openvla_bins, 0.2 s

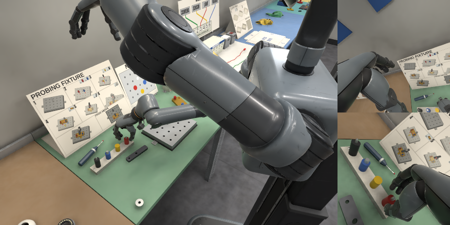R -194 112 1009, -4 78 63, -97 -17 15, 33, tips 17 24 123, 26 73 125, 6 74 124, -13 41 66. L -213 -238 681, -4 78 63, 97 17 -15, 96, tips 17 13 122, 29 -106 123, 6 -107 125, -18 -107 121. Base. Camera 783, 4 -78 -63

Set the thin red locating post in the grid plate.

127 134 133 128 128 128 55 127 131 129 127 121 128 128 122 129 128 128 128 128 128 128 128 128 128 255 128 128 128 128 128 128 128 128 128 128 128 128 128 128 128
